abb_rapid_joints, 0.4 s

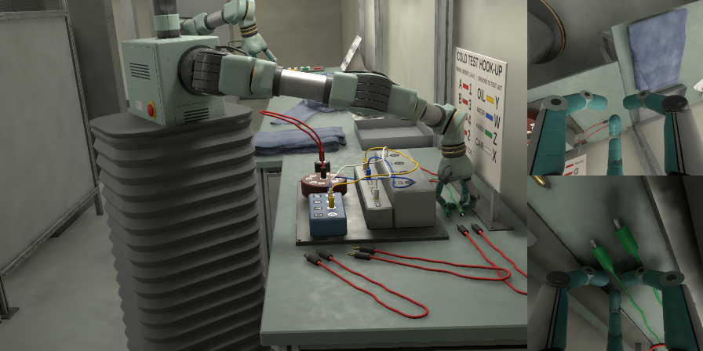R joints 77 46 -102 51 111 -72 -55, 595 -490 4, 11 -8 -99, 14 99 -6, 21, tips 0 -18 133, 16 9 133, -16 9 133. L joints 105 56 -83 116 134 -122 -8, 474 289 321, 26 5 -97, 33 94 13, 25, tips 0 21 133, 18 -11 133, -18 -10 132. Torso joints 410. Base. Camera -541 -1420 561, 48 83 -29, 85 -52 -8
T_ROB_R: MoveAbsJ [76.5,46.5,-101.8,51.2,110.6,-71.9,-55.4], vmax, fine, tool0;
T_ROB_R: g_MoveTo 20.7;
T_ROB_R: Set_thumb [0.0,-18.4,132.8];
T_ROB_R: Set_index [15.9,9.4,133.0];
T_ROB_R: Set_middle [-16.0,8.9,132.6];
T_ROB_L: MoveAbsJ [105.4,56.2,-83.5,116.5,133.8,-121.8,-8.3], vmax, fine, tool0;
T_ROB_L: g_MoveTo 25.3;
T_ROB_L: Set_thumb [0.0,20.8,132.5];
T_ROB_L: Set_index [17.9,-10.5,132.6];
T_ROB_L: Set_middle [-17.6,-10.5,132.5];
Set_torso [410.4];
Set_base [0.0,0.0,0.0];

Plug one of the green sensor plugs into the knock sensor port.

T_ROB_R: MoveAbsJ [76.0,46.7,-102.0,52.4,109.6,-70.9,-54.5], vmax, fine, tool0;
T_ROB_R: g_MoveTo 5.5;
T_ROB_R: Set_thumb [0.0,-10.6,132.8];
T_ROB_R: Set_index [8.0,5.3,132.8];
T_ROB_R: Set_middle [-9.1,5.4,132.6];
T_ROB_L: MoveAbsJ [105.4,56.1,-83.5,116.3,133.7,-121.8,-8.4], vmax, fine, tool0;
T_ROB_L: g_MoveTo 25.6;
T_ROB_L: Set_thumb [0.0,21.3,132.5];
T_ROB_L: Set_index [17.9,-10.7,132.5];
T_ROB_L: Set_middle [-17.7,-10.6,132.3];
